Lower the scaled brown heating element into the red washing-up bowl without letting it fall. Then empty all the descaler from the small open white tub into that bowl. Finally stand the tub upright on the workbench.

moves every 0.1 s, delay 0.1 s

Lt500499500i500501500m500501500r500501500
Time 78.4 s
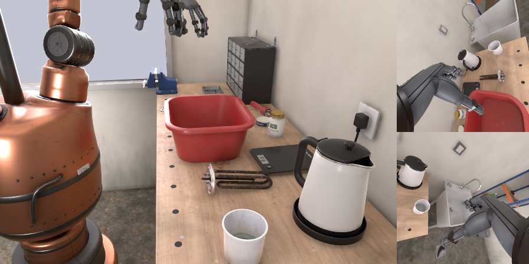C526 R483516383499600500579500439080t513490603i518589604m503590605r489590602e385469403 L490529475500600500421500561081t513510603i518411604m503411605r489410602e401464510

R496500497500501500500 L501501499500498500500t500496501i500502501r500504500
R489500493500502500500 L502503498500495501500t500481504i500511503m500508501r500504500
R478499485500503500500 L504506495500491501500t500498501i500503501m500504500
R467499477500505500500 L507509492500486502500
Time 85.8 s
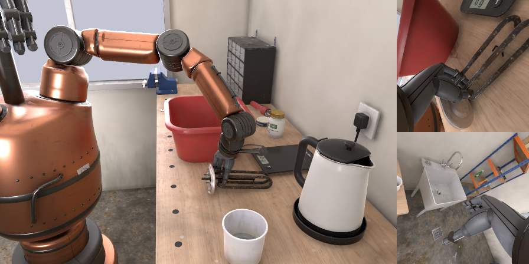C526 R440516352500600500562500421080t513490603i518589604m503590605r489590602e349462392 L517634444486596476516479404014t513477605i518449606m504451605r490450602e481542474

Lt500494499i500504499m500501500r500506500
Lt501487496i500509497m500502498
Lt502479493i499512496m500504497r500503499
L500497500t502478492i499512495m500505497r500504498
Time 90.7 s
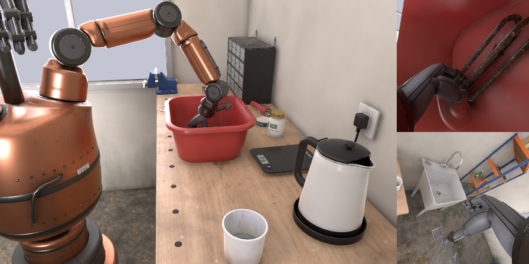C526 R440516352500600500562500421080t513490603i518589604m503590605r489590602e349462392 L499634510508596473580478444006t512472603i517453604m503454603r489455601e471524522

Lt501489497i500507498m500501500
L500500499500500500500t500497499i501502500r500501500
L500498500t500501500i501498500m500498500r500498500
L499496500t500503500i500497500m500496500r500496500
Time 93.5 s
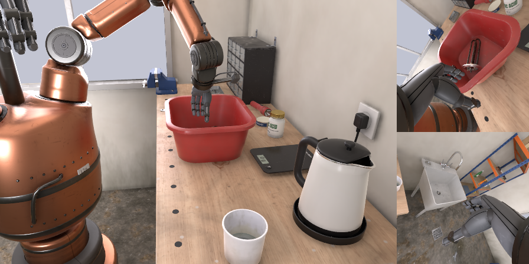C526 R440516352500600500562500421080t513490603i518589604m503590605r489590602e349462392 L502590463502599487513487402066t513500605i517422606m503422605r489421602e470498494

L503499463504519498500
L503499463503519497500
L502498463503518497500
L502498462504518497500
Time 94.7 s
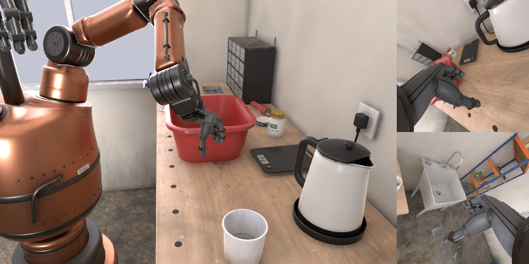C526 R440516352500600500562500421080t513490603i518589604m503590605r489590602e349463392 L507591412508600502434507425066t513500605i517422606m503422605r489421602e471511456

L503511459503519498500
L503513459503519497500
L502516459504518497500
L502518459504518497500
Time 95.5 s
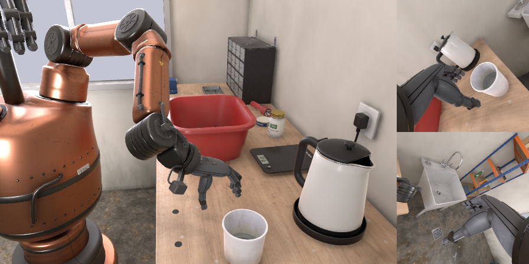C526 R440516352500600500562500421080t513490603i518589604m503590605r489590602e349462392 L510605377517598506406518470066t513500605i517422606m503422605r489421602e463529434

L500504493500503499500
hold
L500500500500500500500
hold
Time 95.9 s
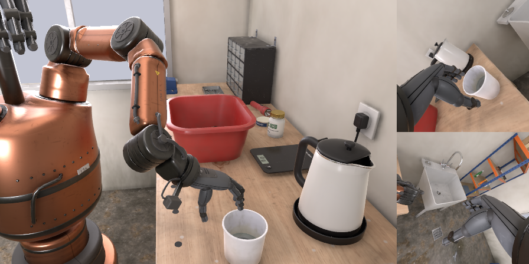C526 R440516352500600500562500421080t513490603i518589604m503590605r489590602e349462392 L511607374518598506405519474066t513500605i517422606m503422605r489421602e463530433

hold
L500506501t500496500i501505500m500506500r500506500
L501514501t500490500i501511500m500512500r500512500
L502525501t500490500i500511500m500512500r500512500e500520498
L503533500t500490500i500510500m500505500r500505500e499529496
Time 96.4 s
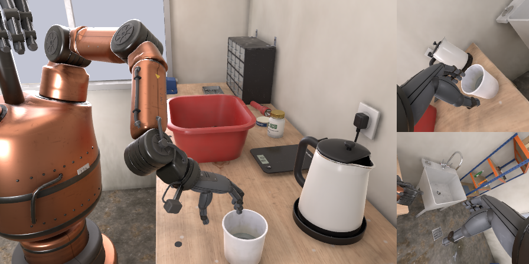C526 R440516352500600500562500421080t513490603i518589604m503590605r489590602e349462392 L511611375518598506405519474052t513494605i518429606m503430605r489429602e463535432

L503536501t500497500i500505500m500505500r500505500
L502533501t500497500i500503500
L502526501t500497500
L501520500t500499500i500502500
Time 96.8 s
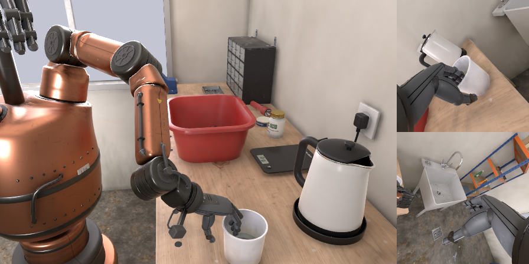C526 R440516352500600500562500421080t513490603i518589604m503590605r489590602e349463392 L512626375518598506405519474039t513488605i518436606m503436605r489436602e460547429

L501513500t500493499i500505499m500503499
L501508500t500498500i500500499m501500500
Li500498500m500499500
hold
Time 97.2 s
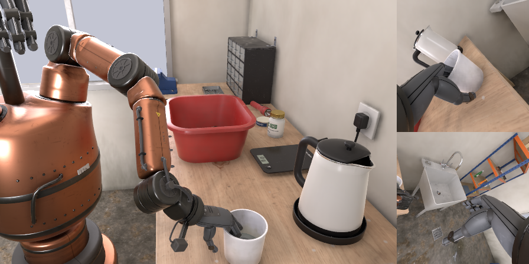C526 R440516352500600500562500421080t513490603i518589604m503590605r489590602e349463392 L513631375518598506405519474033t513483605i518439605m504438605r489436602e459550429

hold
hold
Lt500494500i500505500m500505500r500505500
hold
Lt500494500i500505500m500505500r500505500
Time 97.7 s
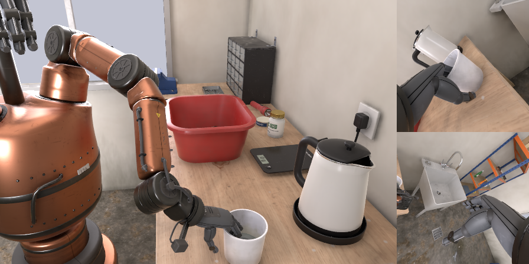C526 R440516352500600500562500421080t513490603i518589604m503590605r489590602e349463392 L513631375518598506405519474028t513480605i518440605m503440605r489440602e459550429

Lt500495500i500505500m500505500r500505500
Lt500495500i500505500m500505500r500505500
Lt499495500i500506500m500505500r500505500
Lt499495500i500506500m500505500r500506500
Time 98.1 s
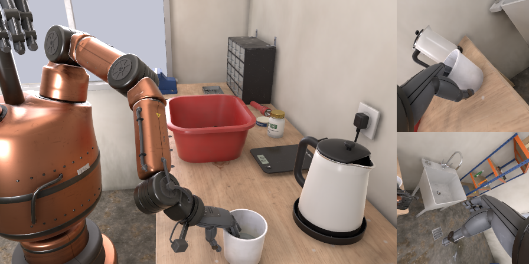C526 R440516352500600500562500421080t513490603i518589604m503590605r489590602e349463392 L513631375518598506405519474016t513474605i518446606m503446605r489445602e459550429

Lt500494500i500506500m500505500r500501500
Lt500494500i500506500m500505500
Lt500494500i500506500m500505500
Lt500494500i500506500m500505500
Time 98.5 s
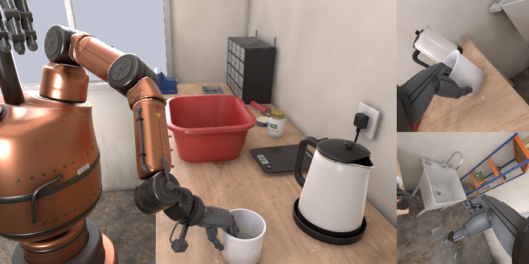C526 R440516352500600500562500421080t513490603i518589604m503590605r489590602e349463392 L513631375518598506405519474003t513468605i518453606m503452605r489446602e459550429

Lt500499500i500505500m500505500
Lt501492497i499506498m500502499r500502499
Lt502478490i499513494m501505497r500503499
Lt505466481i498518490m501508495r500505498
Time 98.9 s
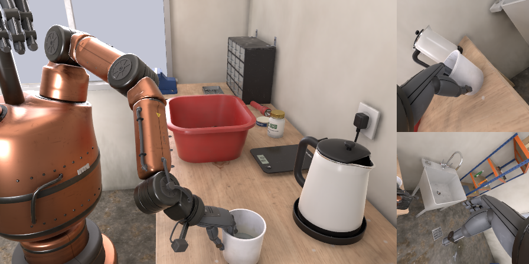C526 R440516352500600500562500421080t513490603i518589604m503590605r489590602e349463392 L513631375518598506405519474000t513466605i518456606m503455605r489447602e459550429

Lt505464478i498521488m501510494
Li497521489
L500497501t504466480r501504499
L499494500i498522488
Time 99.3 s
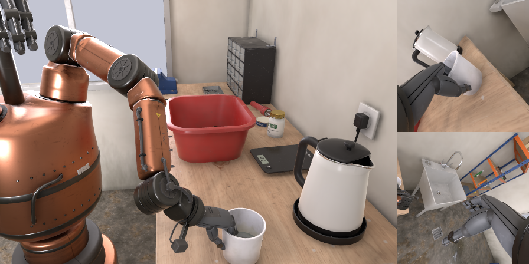C526 R440516352500600500562500421080t513490603i518589604m503590605r489590602e349463392 L513631375518598506405519474000t513464604i517455606m505455605r489449601e459550429

L500489500i498523488
L500484500
L500479500
L499476500
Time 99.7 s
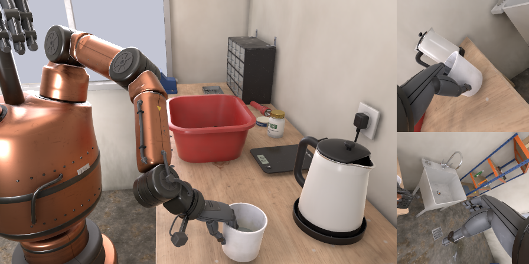C526 R440516352500600500562500421080t513490603i518589604m503590605r489590602e349463392 L513625375518598506405519474000t514464604i518455606m505455605r490449601e461545430

L499478500
L500482500
L500487500
L500492500
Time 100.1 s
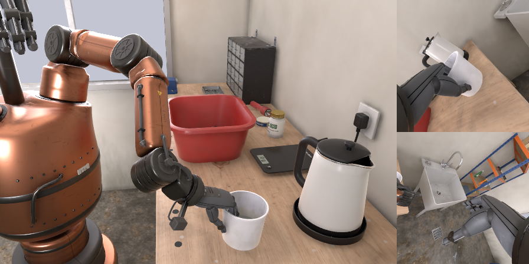C526 R440516352500600500562500421080t513490603i518589604m503590605r489590602e349463392 L513617375518598506405519474000t514464604i518455606m505455605r490449601e462538431

L500496500
hold
hold
hold
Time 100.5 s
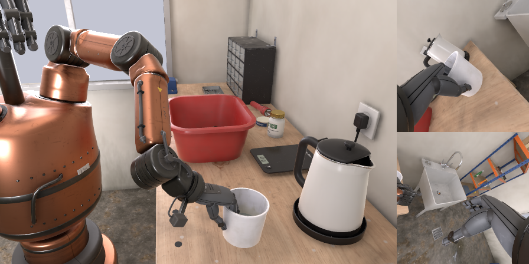C526 R440516352500600500562500421080t513490603i518589604m503590605r489590602e349463392 L513616375518598506405519474000t514464604i518455606m505455605r490449601e462538431

L499496502
L499493505500498499500
L499487509500496499500e505491507
L499482513501496499500
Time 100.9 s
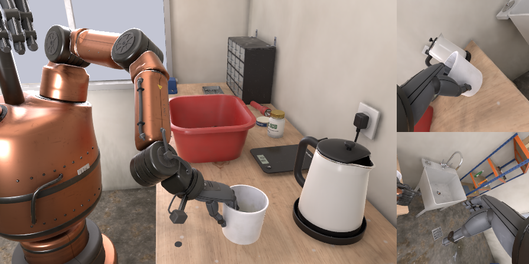C526 R440516352500600500562500421080t513490603i518589604m503590605r489590602e349463392 L512614377518598506406520471000t514464604i518455606m505455605r490449601e463535433

L498476519501494498500
L497472525501492498500
L497471533501490499500
L497471540500488499500
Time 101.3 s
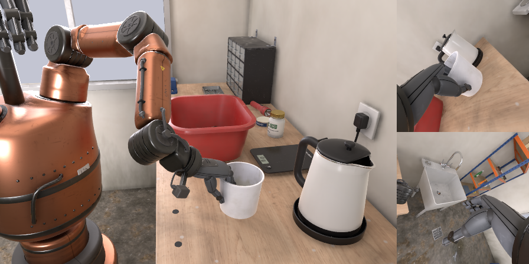C526 R440516352500600500562500421080t513490603i518589604m503590605r489590602e349463392 L511602388520598510411522461000t514464604i518455606m505455605r490449601e466524439

L496474545500487499500
L495479548501487499500e509476530
L495484550501488500500
L496488551500488500500
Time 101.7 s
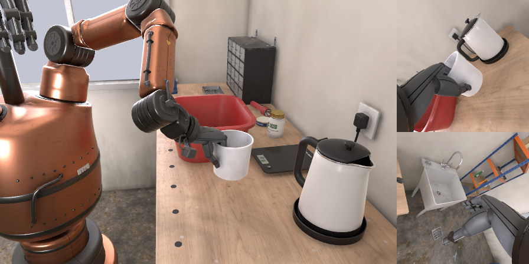C526 R440516352500600500562500421080t513490603i518589604m503590605r489590602e349462392 L509593409519597513420523445000t514464604i518455606m505455605r490449601e470512453

L496490552500487500500
L495492552500487501500
L495493552499488501500
L495493553500488501500
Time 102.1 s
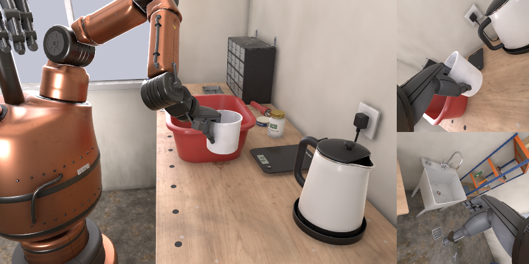C526 R440516352500600500562500421080t513490603i518589604m503590605r489590602e349462392 L507590432515598515431522430000t514464604i518455606m505455605r490449601e471503467

L495492553500487501500e498485533
L496492552500488500500
L496493552500488500500
L495493552500488501500
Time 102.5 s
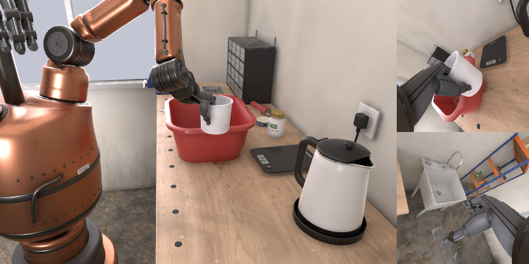C526 R440516352500600500562500421080t513490603i518589604m503590605r489590602e349462392 L505587455512598517446521419000t514464604i518455606m505455605r490449601e469496481

L495492552500488501500
L496492550500488500500
L496494546500489500500
L496495540500491500500
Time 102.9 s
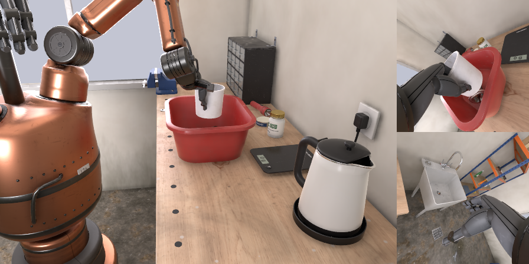C526 R440516352500600500562500421080t513490603i518589604m503590605r489590602e349462392 L503584477508598518461520410000t514464604i518455606m505455605r490449601e463489492

L497495531500493501500e491493518
L498496524500495501500
L499497517500496500500
L499498510t503468481i497524487
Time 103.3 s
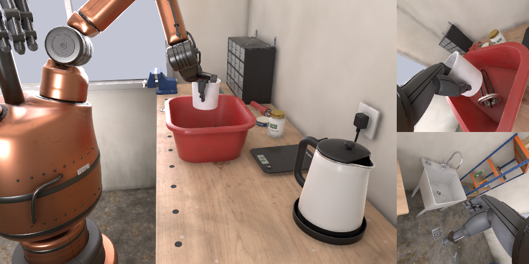C526 R440516352500600500562500421080t513490603i518589604m503590605r489590602e349462392 L502583489505598518469519407000t514464604i518455606m505455605r490449601e460486498

L499498504
hold
hold
hold
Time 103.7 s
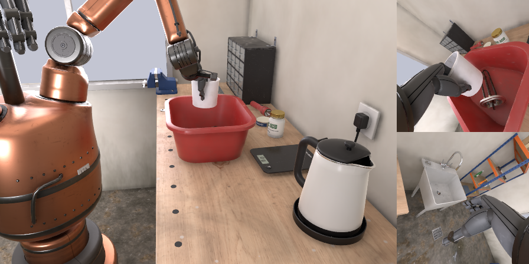C526 R440516352500600500562500421080t513490603i518589604m503590605r489590602e349462392 L501582490505598518469519407000t514464604i518455606m505455605r490449601e459486499

L501498499498499501500
L501496499495498501500
L502494498491497501500
L503492497487496502500
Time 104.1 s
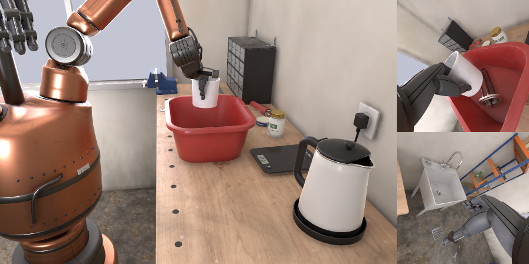C526 R440516352500600500562500421080t513490603i518589604m503590605r489590602e349462392 L502581489504599511471511405000t514464604i518455606m505455605r490449601e457484500

L504490496484495503500
L505490495483495504500
L505491496482495503500
L504492497482495503500
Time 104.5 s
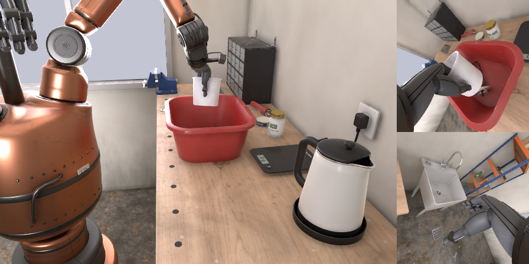C526 R440516352500600500562500421080t513490603i518589604m503590605r489590602e349462392 L504578486499599485479485403000t514464604i518455606m505455605r490449601e451480505

L503494498482495504500
L502496499482496503500
L502500502482497503500
L502503504482498503500
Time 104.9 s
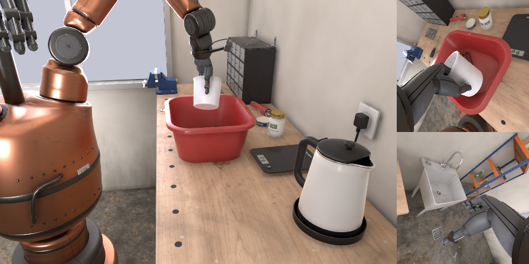C526 R440516352500600500562500421080t513490603i518589604m503590605r489590602e349462392 L505576485496591458487458410000t514464604i518455606m505455605r490449601e447478509

L501507506482499502500
L501509507482500502500
L501510509482500502500e500511522
L500511510482500502500
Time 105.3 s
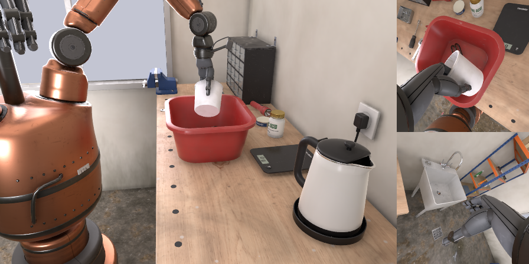C526 R440516352500600500562500421080t513490603i518589604m503590605r489590602e349462392 L506579487494575435489434425000t513464604i518455606m505455605r490448602e446481517

L499512511483500502500r500506498
L500511510484500501500
L501510510484500501500
L501509511484501501500
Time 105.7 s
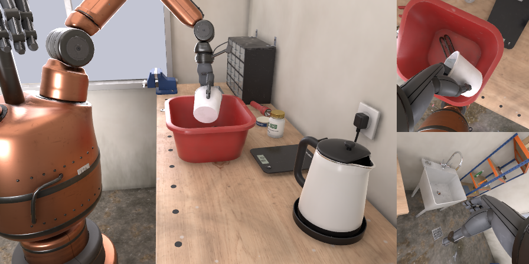C526 R440516352500600500562500421080t513490603i518589604m503590605r489590602e349462392 L506584490493556418491417444000t514464604i518455606m505455604r490451601e446489527

L501508513484500501500
L500507513484500502500
L500507513485500502500t504466479i497522489
L500506512484500502500
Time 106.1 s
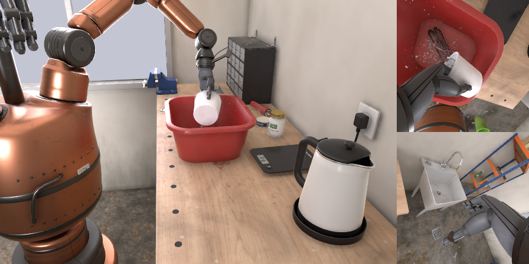C526 R440516352500600500562500421080t513490603i518589604m503590605r489590602e349462392 L506587496492535407493406466000t514465605i518455606m505456604r490452601e446500538

L501504513484500501500
L501503515484500501500e495533522
L500503514484500501500
L500503514483500502500
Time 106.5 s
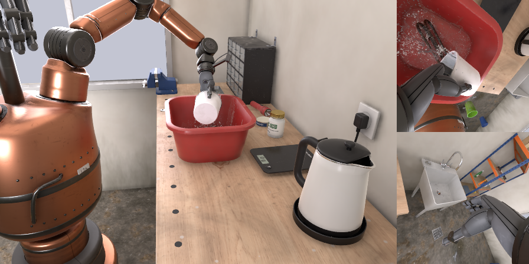C526 R440516352500600500562500421080t513490603i518589604m503590605r489590602e349462392 L507587501491511401494401490000t515464604i518454606m505456604r490452601e444514548

L501503515483500502500
L502503515483500502500
L501502514484500502500
L500501512486500501500
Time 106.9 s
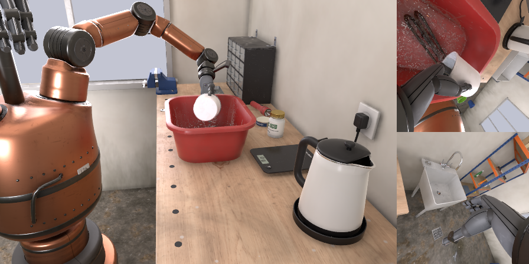C526 R440516352500600500562500421080t513490603i518589604m503590605r489590602e349462392 L508588508492485402497401515000t515464604i518454606m505456604r490452601e444529552

L500501508490500501500
L500501505494500500500
L500500502497500500500
hold
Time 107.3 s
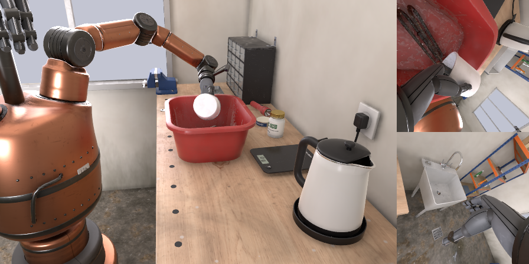C526 R440516352500600500562500421080t513490603i518589604m503590605r489590602e349462392 L508588511492474404498403526000t515464604i518454606m505456604r490452601e444536552

hold
hold
hold
hold
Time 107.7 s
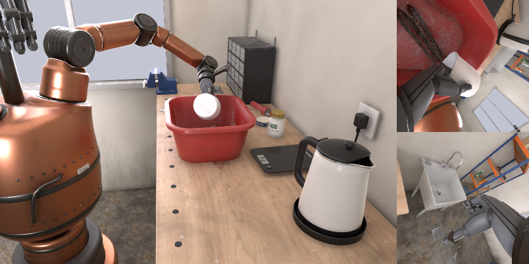C526 R440516352500600500562500421080t513490603i518589604m503590605r489590602e349462392 L508588511492474404498404526000t515464604i518454606m505456604r490452601e444536552

hold
hold
hold
hold
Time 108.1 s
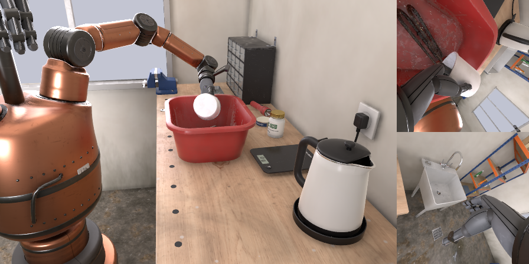C526 R440516352500600500562500421080t513490603i518589604m503590605r489590602e349462392 L508588511492474404498403526000t515464604i518454606m505456604r490452601e444536552

hold
L500499497503500500500
L499498494506500499500
L499498490511500499500
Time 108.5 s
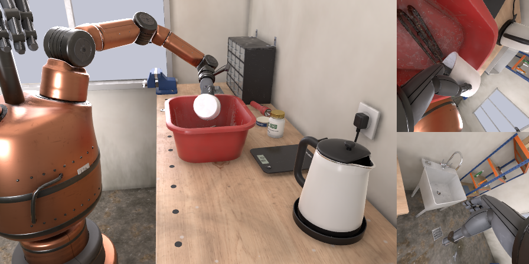C526 R440516352500600500562500421080t513490603i518589604m503590605r489590602e349462392 L508588509492478403497402522000t515464604i518454606m505456604r490452601e444533552

L499497486516501499500
L498497484518501498500
L498497483519500498500e499464490
L498496483519500498500
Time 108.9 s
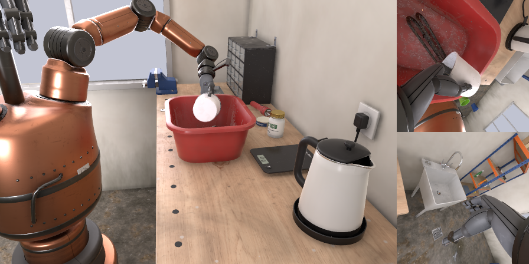C526 R440516352500600500562500421080t513490603i518589604m503590605r489590602e349462392 L507588503491505401495400496000t515464604i518454606m505456604r490452601e444518549

L498495483519500498500
L499494484519500498500
L499493484519500498500
L499493485519500498500
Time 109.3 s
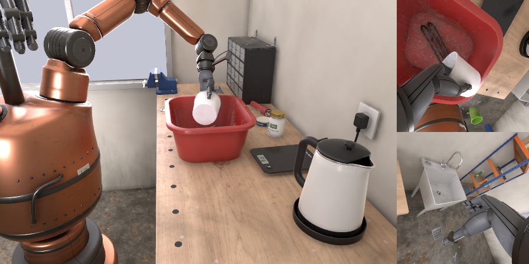C526 R440516352500600500562500421080t513490603i518589604m503590605r489590602e349463392 L506586496491533406492406468000t515464604i518454606m505456604r490452601e445501539

L498491485519500498500
L498489486519500498500
L498488487519500498500
L499488487518500499500
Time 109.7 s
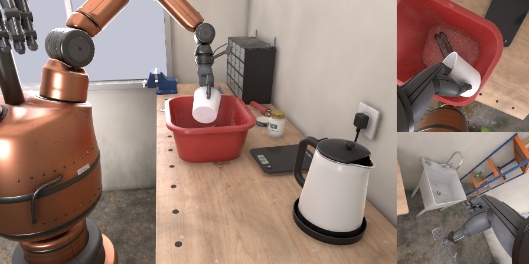C526 R440516352500600500562500421080t513490603i518589604m503590605r489590602e349463392 L506583490493559420490419442000t515464604i518454606m505456604r490452601e446487525

L499487488518500499500
L499487489519500498500
L498488490519500498500
L499489490519501498500
